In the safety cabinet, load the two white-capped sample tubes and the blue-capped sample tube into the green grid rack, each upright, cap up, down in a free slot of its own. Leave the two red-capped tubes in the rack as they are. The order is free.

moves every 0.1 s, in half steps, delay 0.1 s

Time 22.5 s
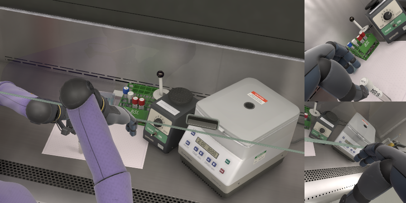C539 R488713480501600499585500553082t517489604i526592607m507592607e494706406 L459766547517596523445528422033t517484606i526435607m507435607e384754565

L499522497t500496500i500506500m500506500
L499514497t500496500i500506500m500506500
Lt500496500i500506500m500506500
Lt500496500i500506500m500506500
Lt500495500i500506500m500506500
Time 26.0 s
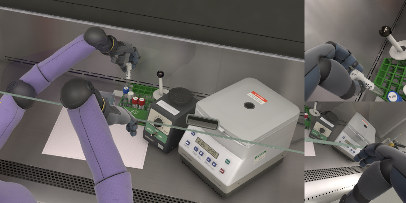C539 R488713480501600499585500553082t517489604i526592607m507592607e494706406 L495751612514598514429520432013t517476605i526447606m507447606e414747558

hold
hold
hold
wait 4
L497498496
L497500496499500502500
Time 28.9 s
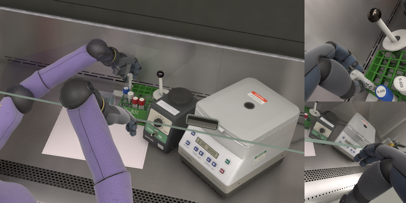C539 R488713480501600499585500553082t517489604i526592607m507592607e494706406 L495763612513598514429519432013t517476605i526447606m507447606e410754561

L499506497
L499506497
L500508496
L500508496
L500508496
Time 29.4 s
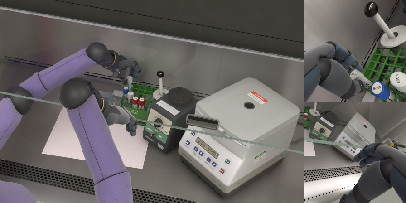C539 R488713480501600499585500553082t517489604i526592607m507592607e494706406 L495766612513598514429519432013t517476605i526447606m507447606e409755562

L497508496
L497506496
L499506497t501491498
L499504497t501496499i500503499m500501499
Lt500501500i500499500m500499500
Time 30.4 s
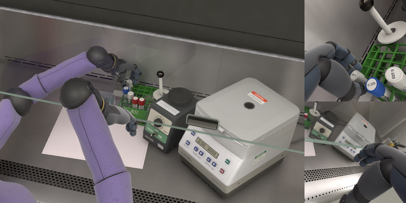C539 R488713480501600499585500553082t517489604i526592607m507592607e494706406 L495769612513598514429519432026t517482606i526440607m507440607e408757562

hold
Lt500499500
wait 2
L499480497
L498462495
L489450486
L479448474t500506500i500494500m500494500e489478499
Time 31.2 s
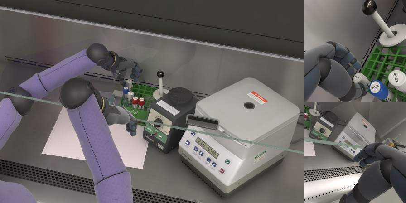C539 R488713480501600499585500553082t517489604i526592607m507592607e494706406 L495765611513598514429519432029t517482606i526437607m507437607e409755562

L462460458t500513500i500488500m500488500e465488508
L448476442e440502514
L440488436
L442494435i500497500m500497500
L449494440
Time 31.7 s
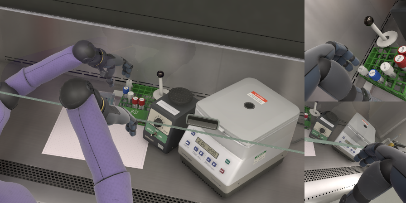C539 R488713480501600499585500553082t517489604i526592607m507592607e494706406 L483758598514598515429520432053t517494606i526426607m507426607e393754565

L456494448
L465494461
L476496471
L488496483
L494496493
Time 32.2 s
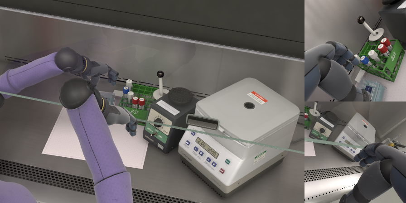C539 R488712480501600499585500553082t517489604i526592607m507592607e494706406 L474757588514598514429520432054t517495606i526425607m507425607e386756565

hold
hold
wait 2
L501496498
hold
hold
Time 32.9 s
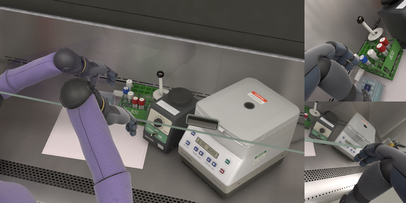C539 R488713480501600499585500553082t517489604i526592607m507592607e494706406 L473757588513598514429519432054t517495606i526425607m507425607e385756565

hold
hold
hold
hold
hold
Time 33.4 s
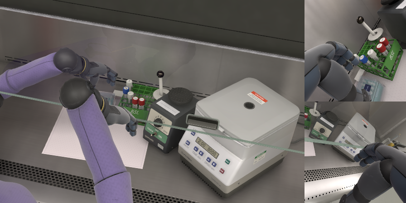C539 R488713480501600499585500553082t517489604i526592607m507592607e494706406 L473757588513598514429519432054t517495606i526425607m507425607e385756565

hold
hold
hold
hold
hold
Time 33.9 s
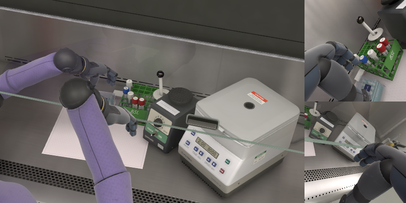C539 R488713480501600499585500553082t517489604i526592607m507592607e494706406 L473757588513598514429519432054t517495606i526425607m507425607e385756565

done
